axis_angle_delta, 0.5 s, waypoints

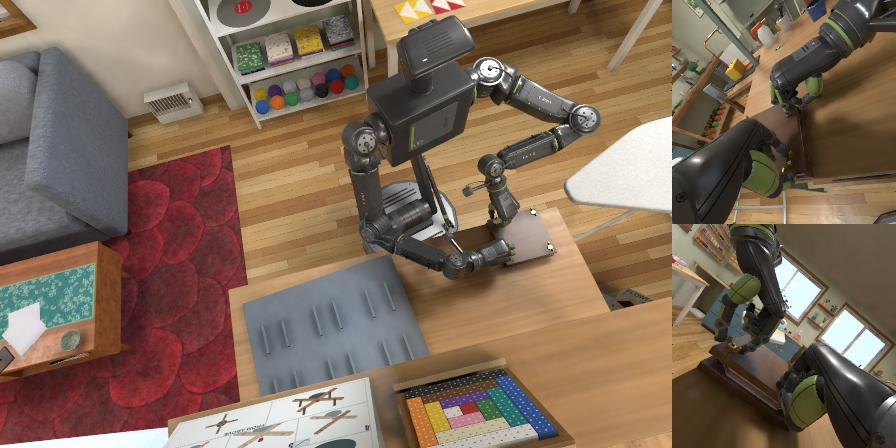R 483 67 900, 6 60 -80, 9 79 61, 0, tips 21 44 80, 17 51 125, 6 44 74, -10 40 67, -22 38 60. L 385 100 909, 1 0 -100, -100 -10 -1, 11, tips 15 -28 124, 16 -65 125, 7 -44 74, -10 -40 66, -21 -39 60. Base. Camera 728 -483 2226, -42 6 -91, 44 89 -14

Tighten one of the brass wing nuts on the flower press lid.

right position: 0.0 0.1 -0.7; rotation: -0.69 0.42 -0.59 1.0; thumb: 0.0 0.0 -0.1; index: -0.1 0.3 0.0; middle: 0.0 0.0 0.0; ring: 0.0 0.0 0.0; little: 0.0 0.0 0.0
left position: 0.1 0.0 0.0; rotation: 0.01 0.01 -1.00 40.7; gripper: 0.0; thumb: 0.2 -2.6 -0.9; index: 0.4 2.5 -0.9; middle: 0.0 0.0 -0.3; ring: 0.0 0.0 -0.4; little: 0.0 0.0 -0.3
base: 0.0 0.0 0.0
